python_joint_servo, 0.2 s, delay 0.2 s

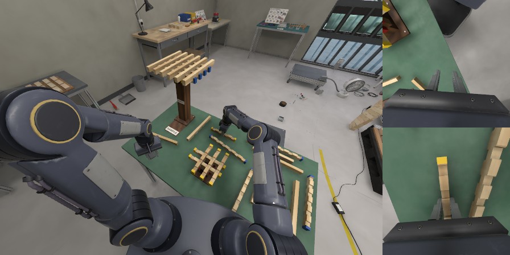R joints -3 81 11 37 -33 67 -48, 666 -103 22, 0 0 -100, -92 38 0, 17. L joints -46 14 -59 129 -11 40 32, 321 270 178, 0 0 -100, -58 82 0, 30. Torso joints 541. Base. Camera 50 16 771, 64 13 -76, 20 -98 0
right.servo_j([-0.055, 1.417, 0.189, 0.654, -0.584, 1.175, -0.834])
right.gripper.move(0.017)
left.servo_j([-0.808, 0.251, -1.038, 2.245, -0.200, 0.704, 0.559])
left.gripper.move(0.030)
torso.move(0.541)
base.move(0.000, 0.000, 0.000)

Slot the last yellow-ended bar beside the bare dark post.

right.servo_j([-0.069, 1.364, 0.190, 0.683, -0.575, 1.205, -0.818])
right.gripper.move(0.000)
